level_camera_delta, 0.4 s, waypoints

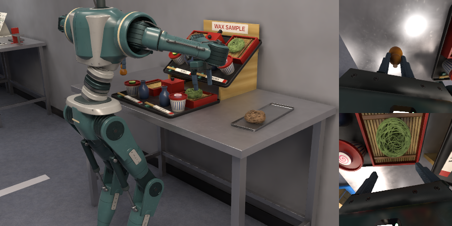R 142 503 1814, 10 99 -9, 63 0 78, 104. L -289 501 2278, -1 100 1, 36 1 -93, 28. Base. Camera 606, -1 33 94, 100 3 0

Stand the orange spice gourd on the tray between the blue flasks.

R590505392513523512500 L595475375499513499495 B500500500
